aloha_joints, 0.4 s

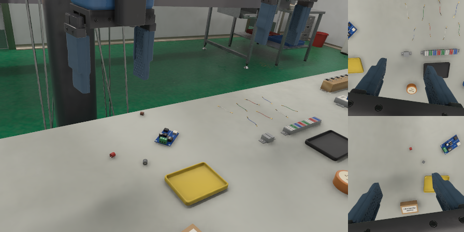R joints -10 27 81 0 -108 0, 583 -131 178, 0 0 -100, -17 99 0, 88. L joints 0 28 86 0 -114 -14, 587 216 218, 0 0 -100, 24 97 0, 67. Torso joints 845. Camera 937 -281 328, -70 53 -48, 55 83 11
[0.000, 0.486, 1.506, -0.001, -1.993, -0.243, 0.71, -0.167, 0.469, 1.406, -0.003, -1.879, -0.005, 0.94, 0.845]

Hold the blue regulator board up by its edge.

[0.001, 0.480, 1.491, -0.002, -1.973, -0.531, 0.53, -0.312, 0.401, 1.310, 0.001, -1.711, -0.074, 0.88, 0.845]
